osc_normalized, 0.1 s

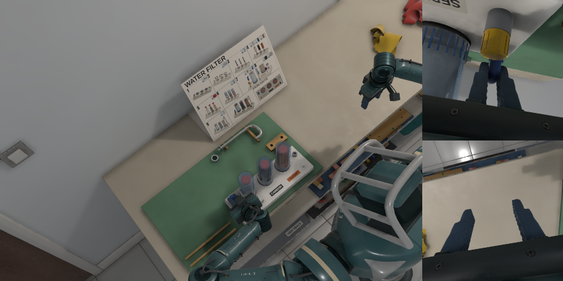R 359 -360 1063, 1 0 -100, 0 100 0, 54. L 454 219 897, 79 0 -62, 0 100 0, 13. Base. Camera -45 462 2393, 44 -20 -88, -62 -78 -13

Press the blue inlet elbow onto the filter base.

[0.000, 0.000, 0.000, 0.000, 0.000, 0.000, 0.01, 0.000, 0.000, 0.000, 0.000, 0.000, 0.000, 1.00, 0.000, 0.000, 0.000]
